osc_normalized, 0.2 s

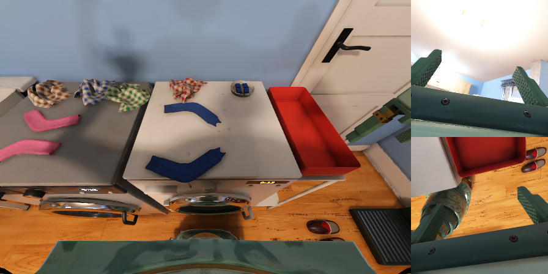R 354 -405 1035, 1 1 -100, 0 -100 -1, 110. L 252 393 1456, -68 -1 74, 12 99 12, 110. Base. Head 0 54. Camera 168 0 1294, 58 0 -81, 0 -100 0

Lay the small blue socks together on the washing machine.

[0.000, 0.000, 0.000, 0.000, 0.000, 0.000, -1.00, 0.301, -0.334, -0.111, 0.301, 0.356, 0.014, -1.00, 0.000, 0.000, 0.000, 0.000, 0.000]
